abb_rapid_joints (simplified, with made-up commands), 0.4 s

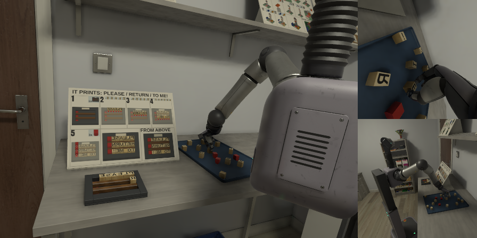R joints 149 52 -19 113 47 44 -78, 387 -473 29, -22 -26 -94, 77 -64 0, 7, tips 13 24 104, 13 52 105, 5 37 59, -8 34 53. Torso joints 821. Base. Camera 74 439 379, 46 -86 -23, -86 -49 10
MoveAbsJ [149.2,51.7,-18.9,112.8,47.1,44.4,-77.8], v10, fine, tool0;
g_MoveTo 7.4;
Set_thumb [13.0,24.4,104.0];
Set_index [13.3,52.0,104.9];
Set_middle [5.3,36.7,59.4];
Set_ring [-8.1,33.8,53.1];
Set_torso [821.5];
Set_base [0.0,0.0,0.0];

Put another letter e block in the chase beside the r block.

MoveAbsJ [154.6,47.5,-22.1,115.3,51.3,42.4,-80.2], v60, fine, tool0;
g_MoveTo 0.0;
Set_thumb [13.8,35.3,100.6];
Set_index [14.7,42.2,101.7];
Set_middle [5.4,36.7,55.9];
Set_ring [-8.2,33.8,50.1];
Set_base [0.0,0.1,0.0];
